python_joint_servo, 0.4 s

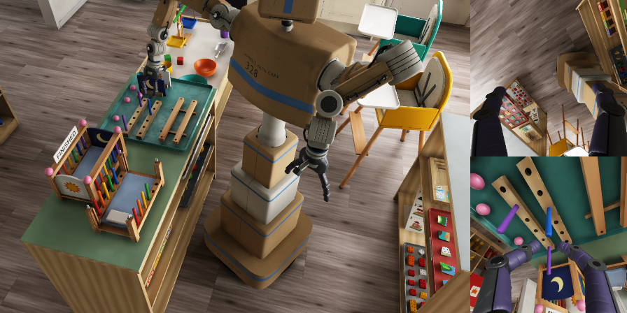R joints 32 97 -92 100 -10 -3 0, 222 -589 158, 34 0 -94, 0 100 0, 25, tips 0 -21 146, 0 21 147. L joints -19 146 15 119 -48 37 -118, 324 372 455, 0 0 -100, 0 -100 0, 126, tips 0 75 146, 0 -74 147. Torso joints 697. Base. Camera 1037 700 1439, -49 -43 -76, -69 72 4
right.servo_j([0.556, 1.701, -1.597, 1.750, -0.176, -0.049, 0.008])
right.gripper.move(0.025)
right.move_thumb(0.000, -0.021, 0.146)
right.move_index(0.000, 0.021, 0.147)
left.servo_j([-0.324, 2.554, 0.268, 2.084, -0.835, 0.650, -2.059])
left.gripper.move(0.126)
left.move_thumb(0.000, 0.075, 0.146)
left.move_index(0.000, -0.074, 0.147)
torso.move(0.697)
base.move(0.000, 0.000, 0.000)

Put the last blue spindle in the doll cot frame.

right.servo_j([0.543, 1.667, -1.614, 1.716, -0.146, -0.051, 0.007])
right.gripper.move(0.019)
right.move_thumb(0.000, -0.018, 0.146)
right.move_index(0.000, 0.016, 0.146)
left.servo_j([-0.323, 2.554, 0.269, 2.086, -0.836, 0.650, -2.058])
